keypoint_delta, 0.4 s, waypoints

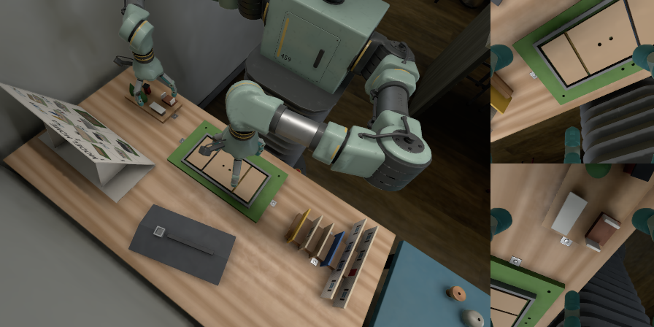R -244 731 631, 0 100 0, 56 0 83, 118, tips 0 -67 147, 58 33 147, -58 33 147. L 47 618 312, 0 100 0, -83 0 56, 118, tips 0 67 147, 58 -33 147, -58 -33 147. Base. Camera 859, 10 89 44, 99 -11 0

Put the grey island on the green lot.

R499557500517500524484500477t500510500i484491500m516491500 L597552444518499489484499511t500490500i490506500m510506500 B500500500
